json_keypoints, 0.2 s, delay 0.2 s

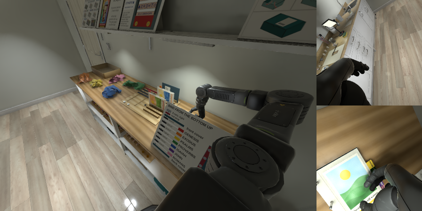R 280 -590 93, 51 30 -80, -73 -33 -59, 28, tips 15 25 124, 24 68 125, 6 69 125, -10 41 66, -22 39 59. L 276 380 344, 0 0 -100, -87 -50 0, 96, tips 15 12 123, 21 -106 124, 4 -106 125, -13 -107 122, -28 -104 102. Base. Head -43 39. Camera 52 -60 619, 57 -53 -62, -68 -73 0
{"right": {"points": [218.2, -626.5, 189.9, 297.4, -582.5, 107.6, 262.3, -598.3, 79.3], "thumb": [14.9, 25.5, 124.1], "index": [23.9, 68.0, 125.4], "middle": [5.8, 68.6, 124.8], "ring": [-10.2, 40.6, 66.1], "little": [-21.8, 39.5, 59.2]}, "left": {"points": [275.6, 380.2, 463.9, 225.6, 351.4, 343.7, 326.0, 409.5, 344.0], "thumb": [15.1, 12.0, 123.1], "index": [21.1, -105.7, 124.2], "middle": [4.0, -106.2, 125.3], "ring": [-12.5, -106.9, 121.5], "little": [-28.1, -104.4, 102.2]}, "base": [0.0, 0.0, 0.000], "head": [-0.753, 0.673]}

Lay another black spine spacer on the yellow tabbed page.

{"right": {"points": [329.0, -590.2, 210.8, 391.2, -537.0, 119.8, 360.8, -565.4, 95.2], "thumb": [15.1, 25.4, 124.1], "index": [23.9, 67.9, 125.4], "middle": [5.8, 68.7, 124.8], "ring": [-10.2, 40.7, 66.4], "little": [-21.5, 39.4, 58.5]}, "left": {"points": [275.2, 380.0, 463.9, 225.3, 351.2, 343.8, 325.7, 409.3, 344.1]}, "base": [0.0, -0.1, 0.000], "head": [-0.751, 0.672]}
